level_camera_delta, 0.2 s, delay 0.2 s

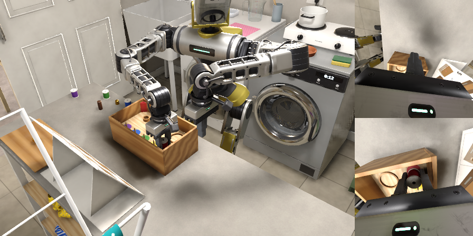R -85 756 858, 0 100 0, -69 0 -72, 31. L 50 650 793, 0 100 0, -69 0 -72, 0. Base. Camera 852, -3 59 80, 100 5 0

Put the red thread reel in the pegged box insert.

R500508500500500500494 B500500500
